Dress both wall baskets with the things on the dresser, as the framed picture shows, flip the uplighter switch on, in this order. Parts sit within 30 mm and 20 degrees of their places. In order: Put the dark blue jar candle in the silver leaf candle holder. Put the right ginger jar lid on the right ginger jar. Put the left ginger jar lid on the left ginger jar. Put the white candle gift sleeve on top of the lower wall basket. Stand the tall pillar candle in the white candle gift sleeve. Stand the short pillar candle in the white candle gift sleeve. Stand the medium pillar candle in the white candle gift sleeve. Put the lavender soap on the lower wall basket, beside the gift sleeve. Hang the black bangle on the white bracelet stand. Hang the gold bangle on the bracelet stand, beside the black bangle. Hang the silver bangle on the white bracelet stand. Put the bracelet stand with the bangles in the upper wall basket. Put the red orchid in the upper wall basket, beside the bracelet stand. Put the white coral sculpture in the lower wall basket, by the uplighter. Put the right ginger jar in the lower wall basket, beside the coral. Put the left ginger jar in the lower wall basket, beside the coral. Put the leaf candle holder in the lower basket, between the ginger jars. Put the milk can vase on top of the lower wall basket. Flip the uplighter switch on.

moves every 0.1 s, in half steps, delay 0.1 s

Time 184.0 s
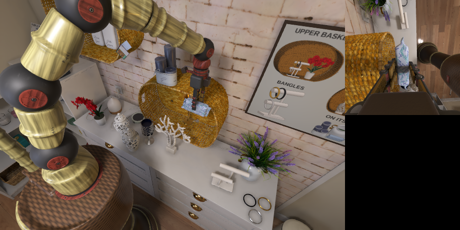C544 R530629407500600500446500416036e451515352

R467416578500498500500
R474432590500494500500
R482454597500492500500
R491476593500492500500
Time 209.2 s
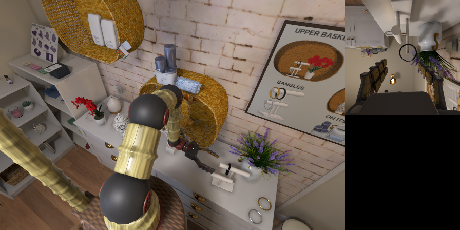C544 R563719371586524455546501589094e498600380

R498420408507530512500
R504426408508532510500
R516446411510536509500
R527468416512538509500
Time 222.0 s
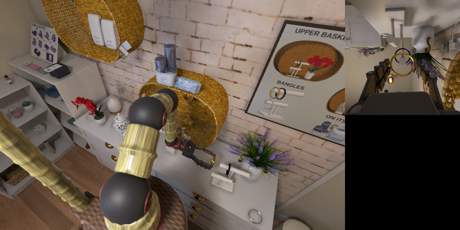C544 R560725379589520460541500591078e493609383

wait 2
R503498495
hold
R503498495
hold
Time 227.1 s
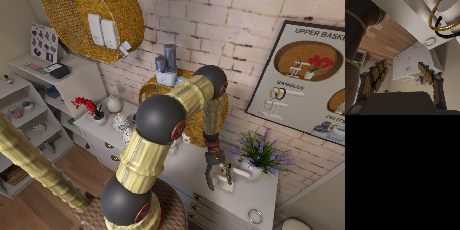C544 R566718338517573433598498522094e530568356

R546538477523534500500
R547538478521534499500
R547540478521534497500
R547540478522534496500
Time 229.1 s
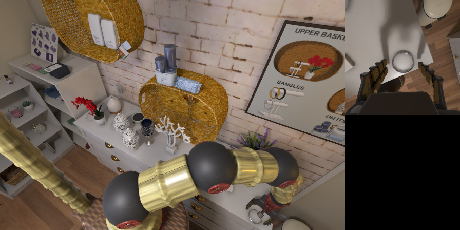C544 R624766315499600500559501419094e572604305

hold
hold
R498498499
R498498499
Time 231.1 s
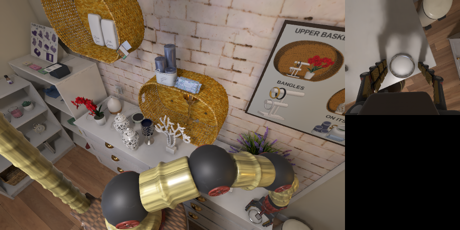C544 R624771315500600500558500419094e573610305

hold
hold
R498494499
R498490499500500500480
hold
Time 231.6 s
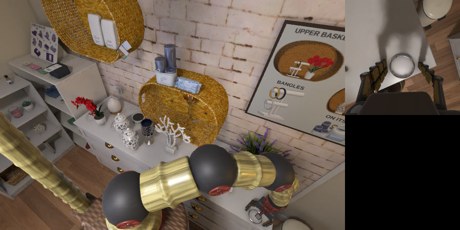C544 R624771315500600500558500419094e573610305

hold
hold
hold
hold
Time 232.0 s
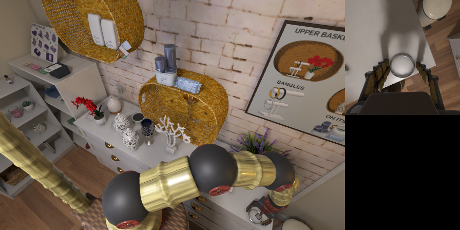C544 R624771315500600500558500419078e573609305

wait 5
R496496499
R494496500
hold
hold
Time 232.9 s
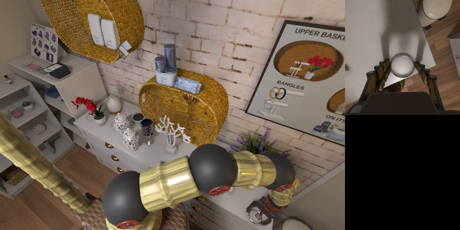C544 R624771315500600500558500419077e573609305

hold
R496474499
R496450499
R491428502
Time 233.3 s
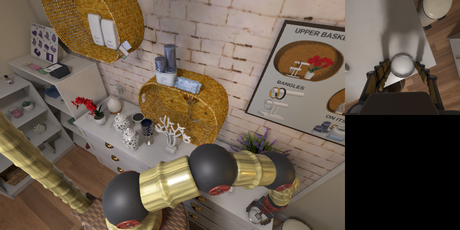C544 R623770315500600500558500419077e572608305

R476428506497496503500
R460434512493486511500
R441446519488478515500
R427452524483472518500
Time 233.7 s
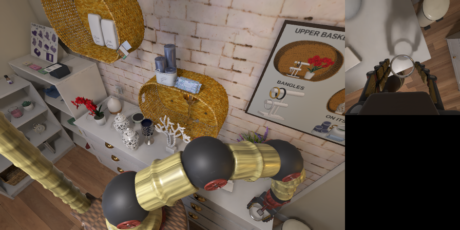C544 R619756316498600498562500421077e570594307

R419450526481470518500
R419448524479468517500
R421448522479468515500
R422452520479468515500
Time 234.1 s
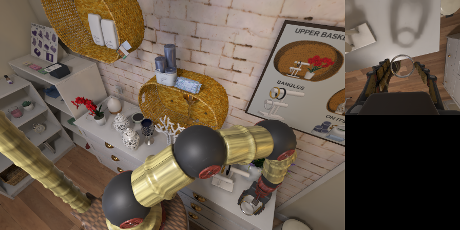C544 R604746322489598484577499436077e565584317

R426452521480468513500
R430454521478468511500
R432454521477466510500
R433458519477466508500
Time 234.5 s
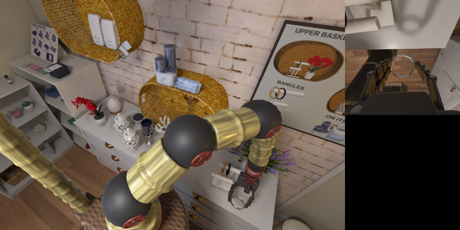C544 R590737326486593467590498456077e558577328

R435458520478468506500
R439462519478468506500
R443464518478466506500
R448470517478466504500
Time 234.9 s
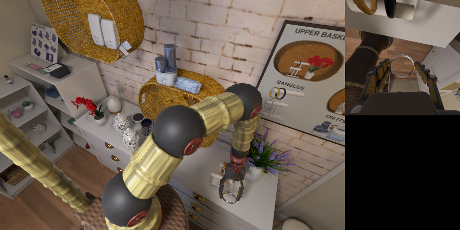C544 R577729330492586450598497479077e548572340

R454474519479468503500
R457478520477468500500
R462480519477466500500
R466484520478466498500
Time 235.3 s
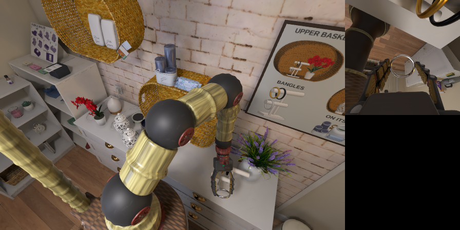C544 R567724334504577436600497504077e537571351

R468488520478468496500
R470492519478468496500
R474494520478468496500
R475496524481466495500
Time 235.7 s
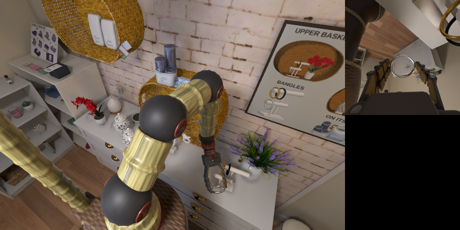C544 R561721338522566428596498528077e526575362

R471500530481466495500
R470504533481466493500
R471510538481466493500
R476516541484464491500
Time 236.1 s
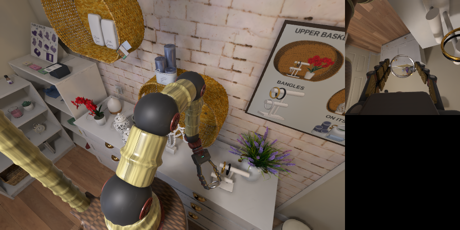C544 R555722345543554427586500550077e514582371

R480522544484464491500
R483530547484464490500
R488536551485466488500
R494544554487466486500
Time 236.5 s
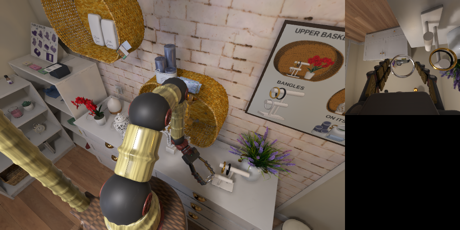C544 R550727354564541435571503571077e500594379

R497552557490466485500
R501558558492466483500
R504558555496470482500
R505546543497476487500
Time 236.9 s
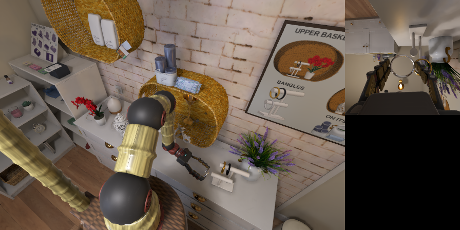C544 R549737367581528449553503585077e490614384

R504532530500482492500
R504516516501490496500
hold
hold
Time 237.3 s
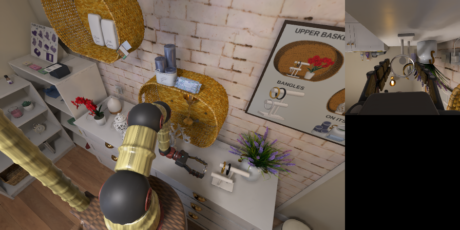C544 R550745374589521459542500591077e485627383

hold
hold
hold
R505498497
hold
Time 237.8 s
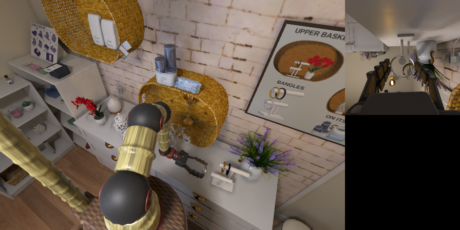C544 R550745374589521459541500591077e485627383

hold
R501496496
hold
R503498495
R518500488
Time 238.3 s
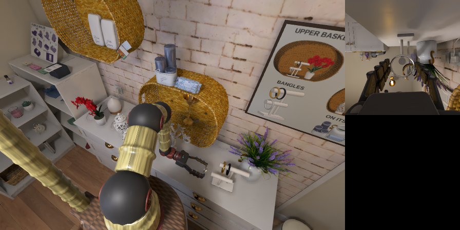C544 R550745374589521459541500591077e486627383

R534504480
R547506473
R549506472
R546506475
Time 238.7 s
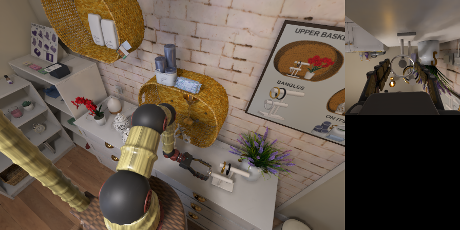C544 R557747370589521459542500591077e491628382

R541506480
R529508485
R517510490
R508506494
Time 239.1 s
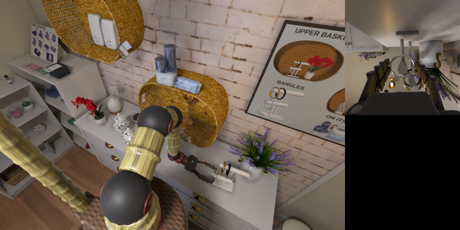C544 R565749367589521459542500591077e498630379

hold
hold
hold
R501498496500502500517
hold
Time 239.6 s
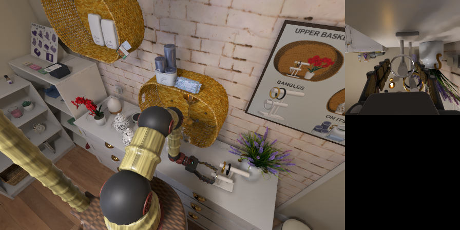C544 R565750367589521459541500591077e499631379

hold
hold
hold
hold
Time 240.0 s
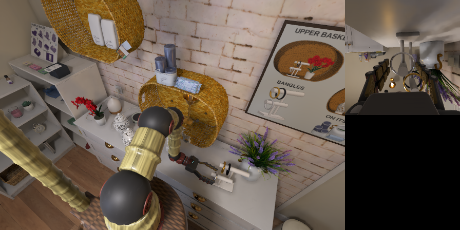C544 R566750366589521459542500591084e500631379

hold
hold
hold
hold
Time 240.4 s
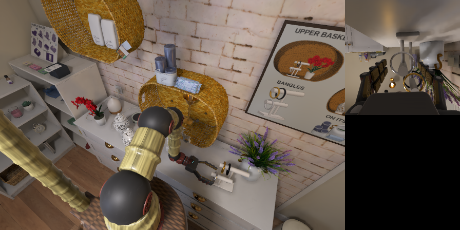C544 R566750366589521459542500591094e499631379

R484492506
R467486514
R454482519
R450480516500498500500
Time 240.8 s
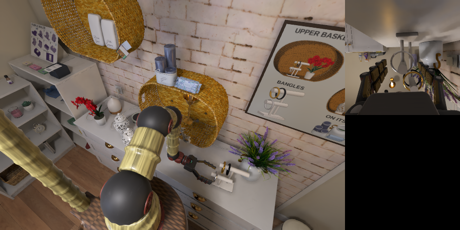C544 R562749368589521459542500591094e496630380

R443470512500496500500
R439458504498494501500
R440450484496492501500
R446450461496492501500
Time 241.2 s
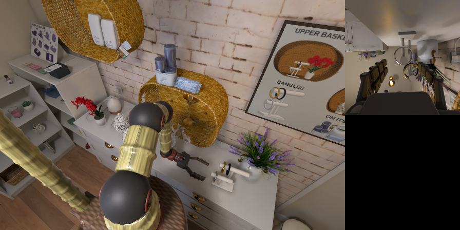C544 R551743371590521461539501592094e486624383

R458454433500498500500
R469460415502506501500
R476464404502510499500
R479468409502510499500
